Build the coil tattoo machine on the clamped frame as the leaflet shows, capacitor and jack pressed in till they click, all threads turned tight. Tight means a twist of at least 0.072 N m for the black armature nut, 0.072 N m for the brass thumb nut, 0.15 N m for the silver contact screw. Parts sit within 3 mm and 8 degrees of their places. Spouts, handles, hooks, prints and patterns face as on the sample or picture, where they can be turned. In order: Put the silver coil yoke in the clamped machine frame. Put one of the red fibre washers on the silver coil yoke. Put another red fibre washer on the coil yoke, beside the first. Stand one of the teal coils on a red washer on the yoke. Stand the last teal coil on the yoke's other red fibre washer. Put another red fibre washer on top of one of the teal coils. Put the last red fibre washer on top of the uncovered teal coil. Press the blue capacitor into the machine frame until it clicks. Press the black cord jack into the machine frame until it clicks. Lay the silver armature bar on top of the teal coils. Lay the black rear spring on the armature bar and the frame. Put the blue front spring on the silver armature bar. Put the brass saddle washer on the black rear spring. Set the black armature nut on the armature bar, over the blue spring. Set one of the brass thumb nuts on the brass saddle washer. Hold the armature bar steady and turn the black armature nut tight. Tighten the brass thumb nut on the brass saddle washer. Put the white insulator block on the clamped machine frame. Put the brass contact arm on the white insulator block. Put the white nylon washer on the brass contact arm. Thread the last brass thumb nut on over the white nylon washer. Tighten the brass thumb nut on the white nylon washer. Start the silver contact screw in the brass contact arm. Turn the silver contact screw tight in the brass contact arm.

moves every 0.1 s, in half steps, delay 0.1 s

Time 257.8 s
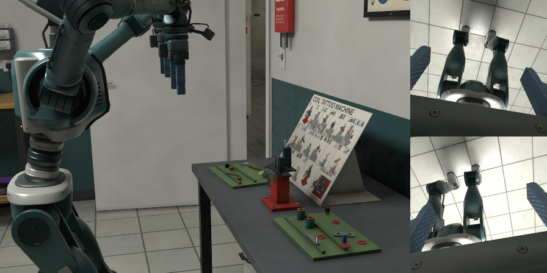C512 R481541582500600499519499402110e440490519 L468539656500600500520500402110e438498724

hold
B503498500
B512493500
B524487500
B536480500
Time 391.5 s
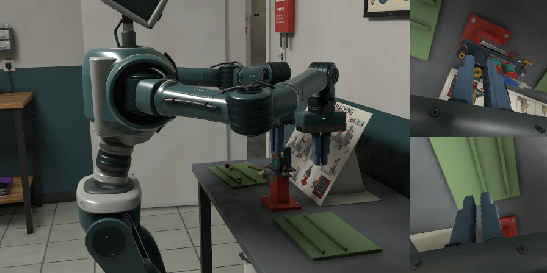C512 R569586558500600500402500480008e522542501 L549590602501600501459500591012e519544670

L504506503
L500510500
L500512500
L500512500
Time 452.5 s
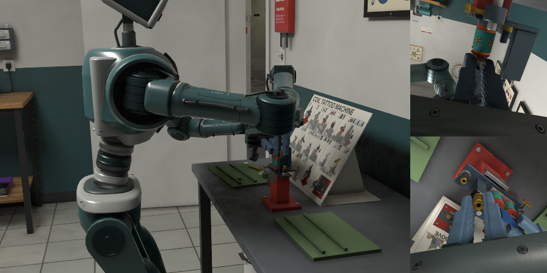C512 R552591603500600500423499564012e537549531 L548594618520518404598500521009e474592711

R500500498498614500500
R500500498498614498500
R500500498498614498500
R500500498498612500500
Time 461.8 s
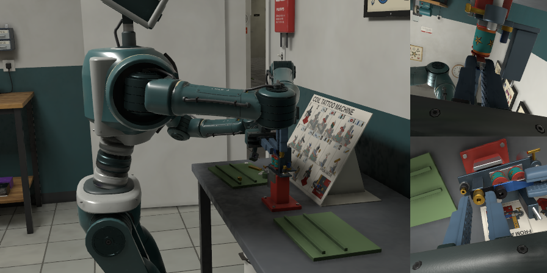C512 R552588603500600500474500597018e537546531 L548594618520518404598500521009e474592711

R500500502502386500500
R500500500502386500500
R500500498500386500500
R500504500500386500500
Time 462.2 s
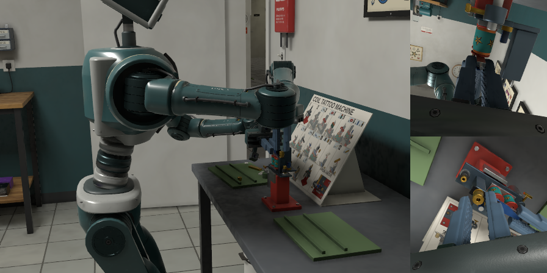C512 R552588603500600501411500546018e537545530 L548594618520518404598500521009e474592711

R500506500500388500500
R500502500500388502500
R500496500500388500500
R500494500500386500500
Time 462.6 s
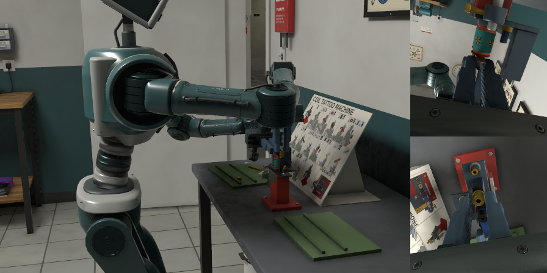C512 R552589603500600500406500467018e537545530 L548594618520518404598500521009e474592711

R500498500500386500500
R500500500500386500500
R500500500500386500500
R500500500500386500500
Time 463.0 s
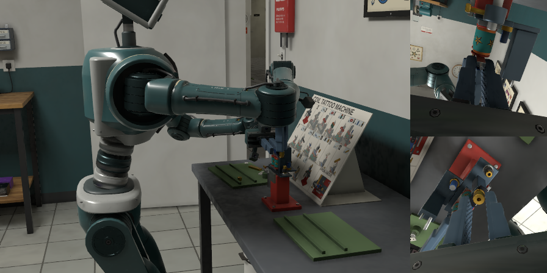C512 R552588603500600501461501408018e537544530 L548594618520518404598500521009e474592711

R500500500500388502500
R500500500500388502500
R500500500500388500500
R500500500500386500500
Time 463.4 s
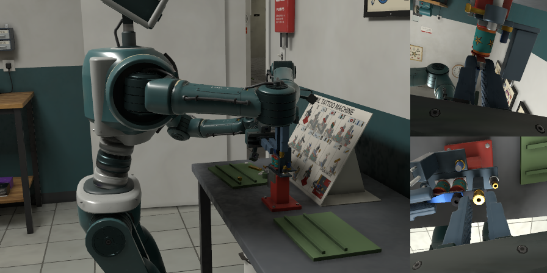C512 R552588603500600500550500413018e537544530 L548594618520518404598500521009e474592711

R500502500500394500500
R500512500500432500500
R500520500500474500500
R500516500
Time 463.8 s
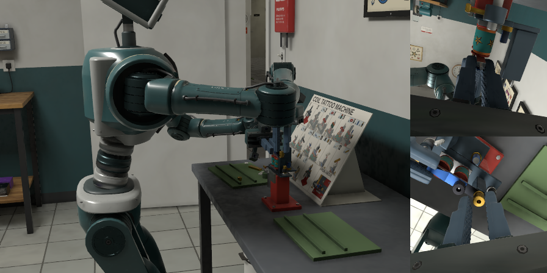C512 R552590603500600500586500449018e537545530 L548594618520518404598500521009e474592711

hold
hold
hold
R500500500500500500482
R500500500500508500500
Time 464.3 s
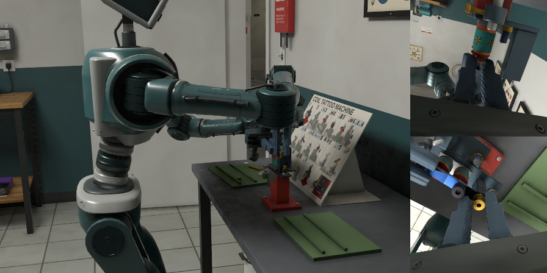C512 R552591603500600500586500449017e537545530 L548594618520518404598500521009e474592711

R500500500500546500500
R500500500500588500500
R500500500500608500500
R500500500498614500500
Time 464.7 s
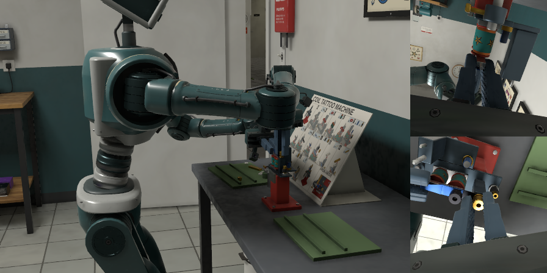C512 R552591603500600500557500418012e537546530 L548594618520518404598500521009e474592711

R500500500498614498500
R500500500500614498500
R500500500500614498500e500498500
R500500500500614500500
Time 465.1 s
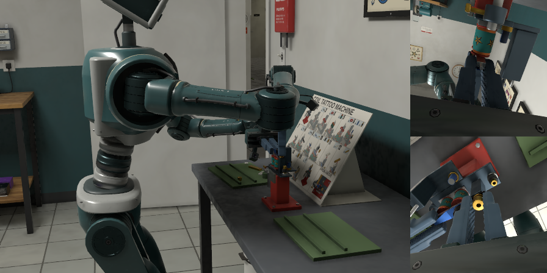C512 R552591603500600500469500405012e537546530 L548594618520518404598500521009e474592711

R500500502500614500500
R500500502500614500500
R500500502500614498500
R500500502500612498500
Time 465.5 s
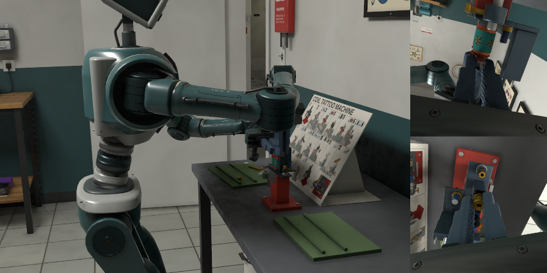C512 R552591603500600500409500459012e537547531 L548594618520518404598500521009e474592711

R500500502500612498500
R500500502500612500500
R500500502500614498500
R500500502500614498500
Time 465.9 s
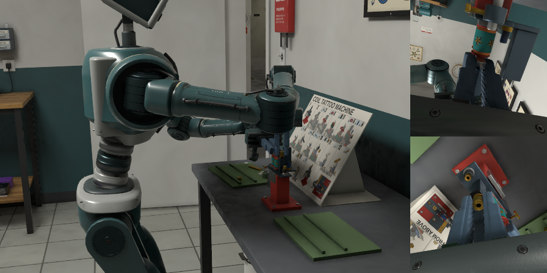C512 R552591603500600500408500539012e537548531 L548594618520518404598500521009e474592711

R500500502500612498500e500496498
R500500502500614498500
R500500500500612498500
R500500500500612500500
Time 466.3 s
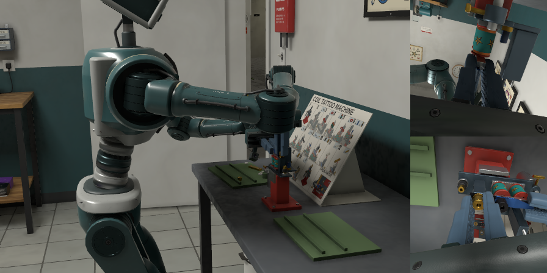C512 R552591603500600500465500594012e537548531 L548594618520518404598500521009e474592711

R502500500500614500500
R502500500500614500500
R502500500500614498500
R502500500500612498500
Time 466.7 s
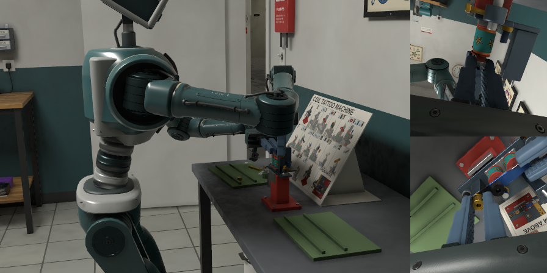C512 R552591603500600500536500593012e537550531 L548594618520518404598500521009e474592711

R500500500500612498500
R500500500500606500500
R500500500500568500500
R500500500500526500500
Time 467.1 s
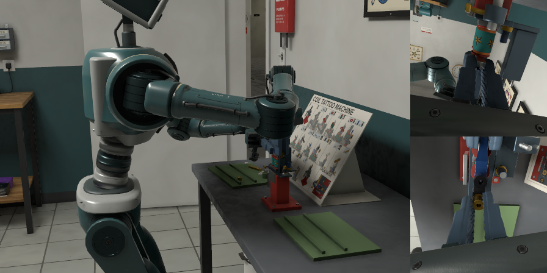C512 R552591603500600500591500542012e537551531 L548594618520518404598500521009e474592711

hold
hold
R500500500500500500510
R500498500500500500506
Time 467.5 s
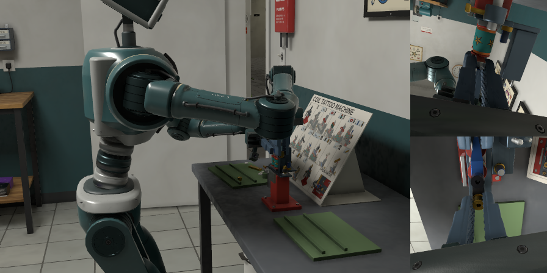C512 R552591603500600500593500538012e537551531 L548594618520518404598500521009e474592711

R500490500e502482498
R500480500500492500500e504470501
R500484500500454500500e503472496
R500494500500414500500e502480500
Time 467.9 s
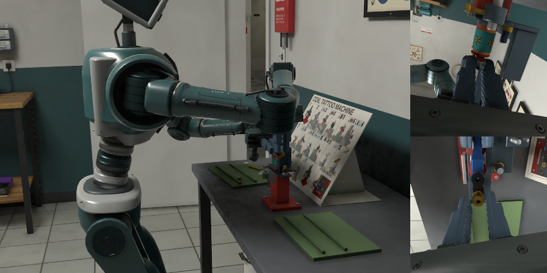C512 R552589603500600500590500543018e537548531 L548594618520518404598500521009e474592711

R500498500500392500500
R500500500500386502500
R500500500500386502500
R500500500500388500500
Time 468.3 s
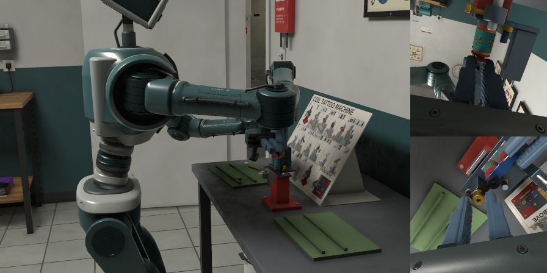C512 R552588603500600500535500594018e537546531 L548594618520518404598500521009e474592711

R500500500500386500500
R500500500500386500500
R500500500500386500500
R500500500500386502500
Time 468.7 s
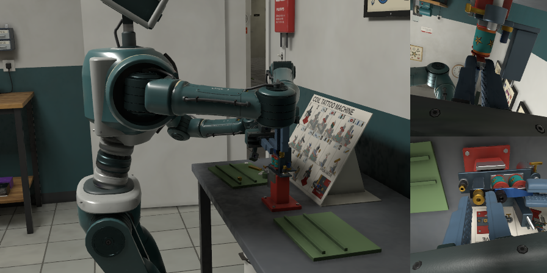C512 R552588603501600500445500584018e537545531 L548594618520518404598500521009e474592711

R500500500500388502500
R500500500500386500500
R500504500500386500500
R500506500500388502500
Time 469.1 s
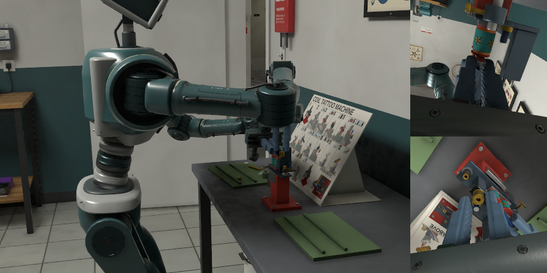C512 R552588603501600500404501527018e538545531 L548594618520518404598500521009e474592711

R500502500500388502500
R500496500500386500500
R500494500500386500500
R500498500500386502500
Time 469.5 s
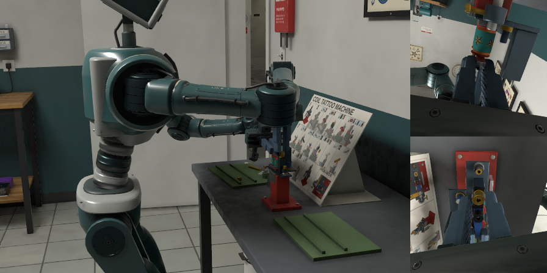C512 R552588603501600500415500447018e538544531 L548594618520518404598500521009e474592711

R500500500500388502500
R500500500500388502500
R500500500500388500500
R500500500500386500500
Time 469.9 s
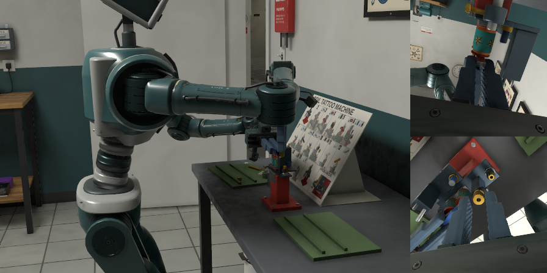C512 R552588603500600500491500400018e538544531 L548594618520518404598500521009e474592711

R500500500500386502500
R500500500500388502500
R500500500500388502500
R500502500500394500500
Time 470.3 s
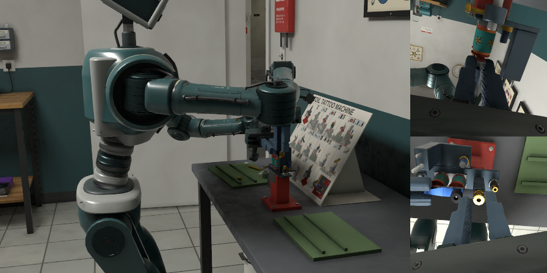C512 R552588603500600500559500419018e538544531 L548594618520518404598500521009e474592711

R500510500500432500500
R500520500500474500500
R500516500
R500508500
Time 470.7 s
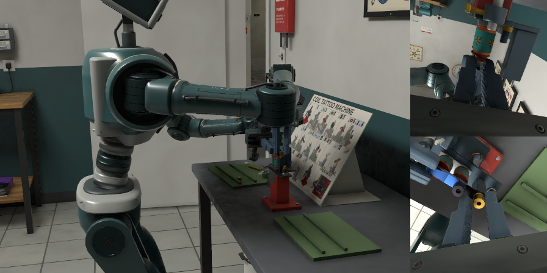C512 R552591603500600500586500449018e537545530 L548594618520518404598500521009e474592711

hold
hold
R500500498500502500482
R500500498502510502500
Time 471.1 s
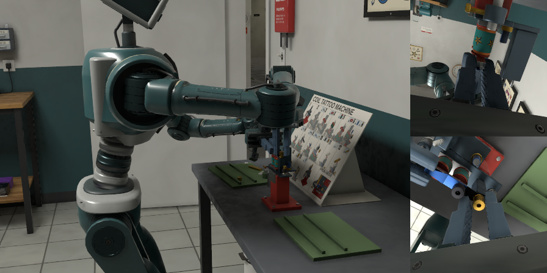C512 R552591603500600500586499449015e537545530 L548594618520518404598500521009e474592711

R500500498502546500500
R500500498500588500500
R500500498498608500500
R500500498498612500500
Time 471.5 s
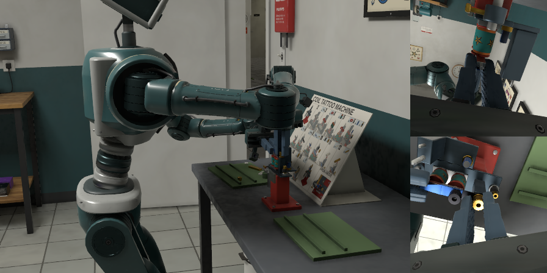C512 R552591603500600500557500418013e537546530 L548594618520518404598500521009e474592711

R500500498500614500500
R500500498500612500500
R500500498498614500500e500494498
R500500498498614500500
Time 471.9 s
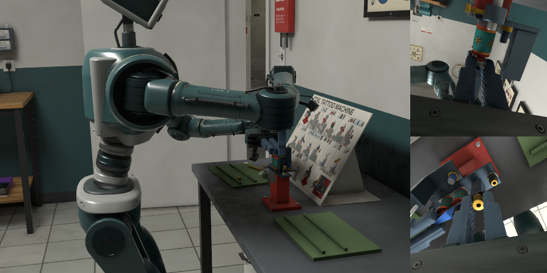C512 R552591603500600501479501402013e537547530 L548594618520518404598500521009e474592711

R500500498498614500500
R500500498498612500500
R500500498498612500500
R500500498498614500500
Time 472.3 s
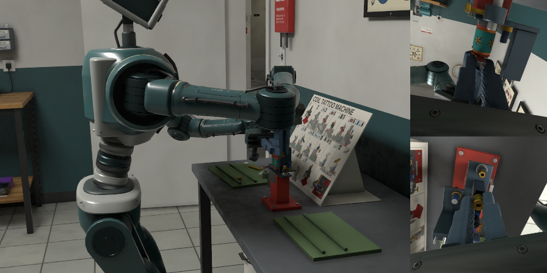C512 R552591603500600501414500449013e537546530 L548594618520518404598500521009e474592711

R500500498498614500500
R500500498498614500500
R500500498498614500500
R500500498498614500500
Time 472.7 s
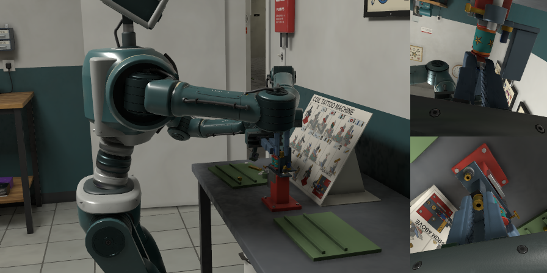C512 R552592603500600500408500538013e537548530 L548594618520518404598500521009e474592711

R502500500500614500500
R502500500500616498500
R502500500498616498500
R502500500498610500500
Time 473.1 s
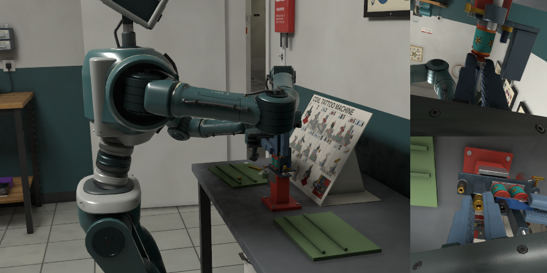C512 R552592603500600500464500593013e537549530 L548594618520518404598500521009e474592711

R502500498500586500500
R500500498500556500500
R500500498500542500500
R500500498498538500500
